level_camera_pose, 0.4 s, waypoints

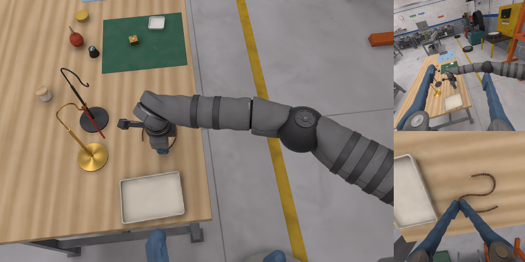R -127 899 374, -4 100 2, -9 -3 100, 2. L 13 368 28, 1 29 96, 93 36 -12, 124. Camera 1791, -2 90 43, 100 3 0
R468725343496600502491497600002 L503592257501529596593536488124

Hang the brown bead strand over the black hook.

R457696350464592515468472590000
